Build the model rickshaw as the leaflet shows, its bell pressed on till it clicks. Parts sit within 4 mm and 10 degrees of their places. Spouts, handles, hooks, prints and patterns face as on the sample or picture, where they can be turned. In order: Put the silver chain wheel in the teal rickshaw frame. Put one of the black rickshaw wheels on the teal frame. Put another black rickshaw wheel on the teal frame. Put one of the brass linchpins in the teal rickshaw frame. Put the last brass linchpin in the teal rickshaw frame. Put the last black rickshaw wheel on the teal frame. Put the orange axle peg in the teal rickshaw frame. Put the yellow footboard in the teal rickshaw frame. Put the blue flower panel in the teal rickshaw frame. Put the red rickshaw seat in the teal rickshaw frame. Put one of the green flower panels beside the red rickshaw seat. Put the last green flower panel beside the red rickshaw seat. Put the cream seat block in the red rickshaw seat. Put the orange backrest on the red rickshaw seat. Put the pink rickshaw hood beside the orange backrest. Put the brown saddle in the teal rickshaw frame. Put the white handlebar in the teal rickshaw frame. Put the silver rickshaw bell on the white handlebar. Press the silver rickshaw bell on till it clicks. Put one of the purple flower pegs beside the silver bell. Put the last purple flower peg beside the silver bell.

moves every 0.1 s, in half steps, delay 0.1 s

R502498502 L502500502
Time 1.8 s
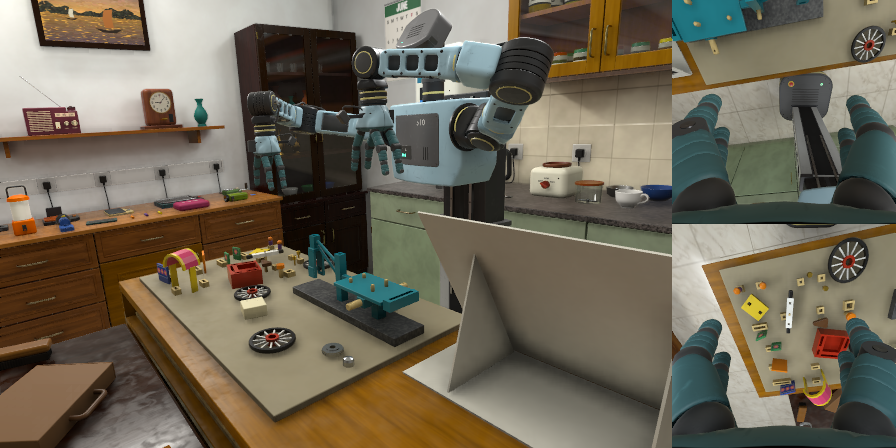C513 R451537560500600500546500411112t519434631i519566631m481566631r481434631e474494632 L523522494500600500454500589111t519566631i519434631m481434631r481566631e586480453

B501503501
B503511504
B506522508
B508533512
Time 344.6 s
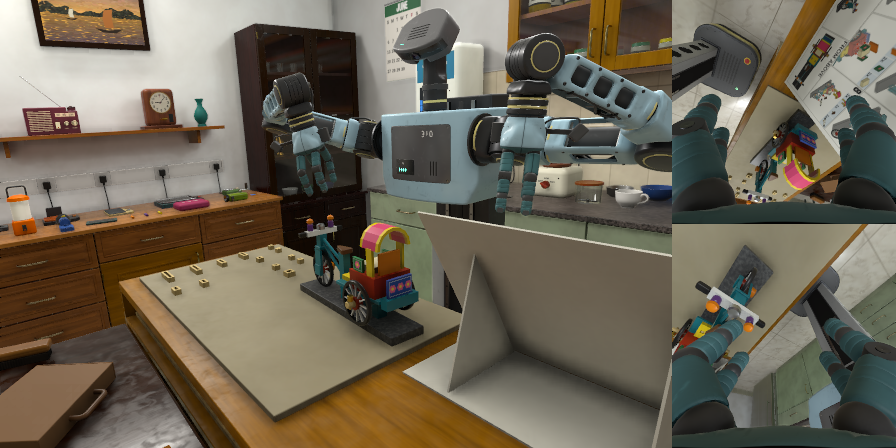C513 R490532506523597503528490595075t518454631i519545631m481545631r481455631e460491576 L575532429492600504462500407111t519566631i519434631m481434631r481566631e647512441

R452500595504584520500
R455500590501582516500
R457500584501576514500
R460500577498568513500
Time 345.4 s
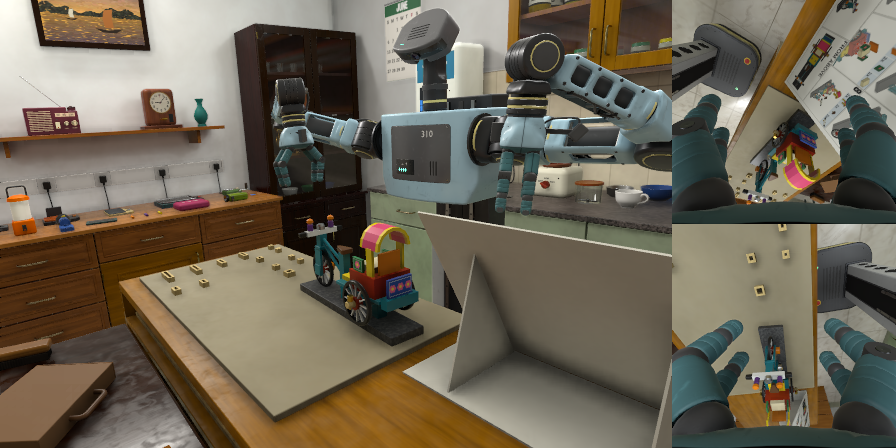C513 R476532531505600492589499546075t518454631i519545631m481546631r481455631e464494608 L575532429492600504462500407111t519566631i519434631m481434631r481566631e647512441

hold
hold
hold
hold
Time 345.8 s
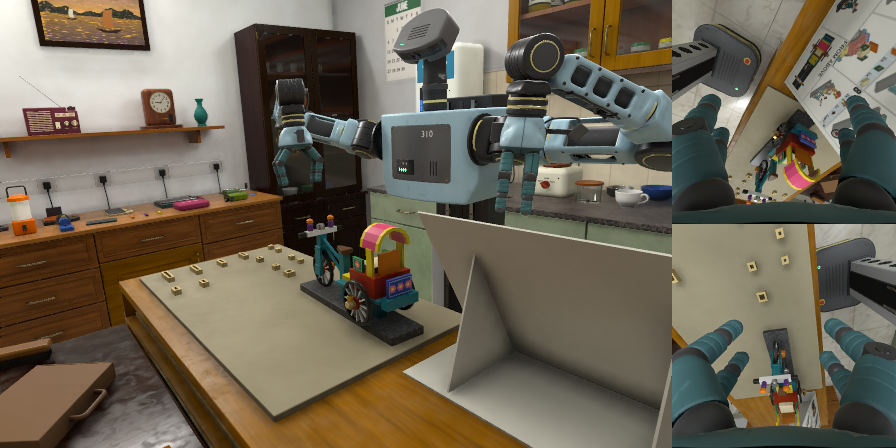C513 R475532532504600492591500542075t518454631i519545631m481546631r481455631e465495611 L575532429492600504462500407111t519566631i519434631m481434631r481566631e646512441

hold
hold
hold
hold
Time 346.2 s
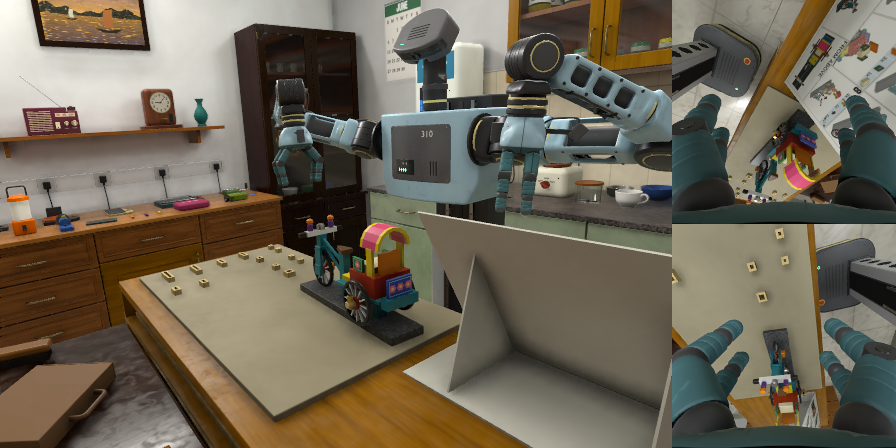C513 R475532532504600492591500542075t518454631i519545631m481546631r481455631e465495611 L575532429492600504462500407111t519566631i519434631m481434631r481566631e647512441

hold
hold
hold
hold
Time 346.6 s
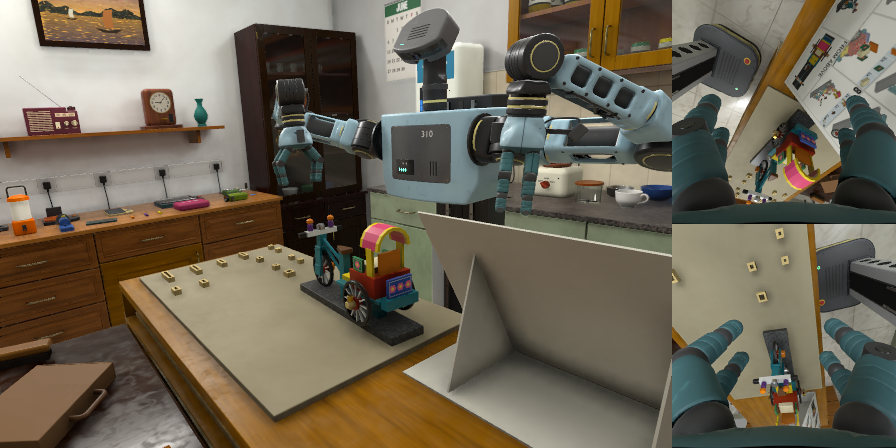C513 R475532532504600492591500542075t518454631i519545631m481546631r481455631e465495611 L575532429492600504462500407111t519566631i519434631m481434631r481566631e647512441

done
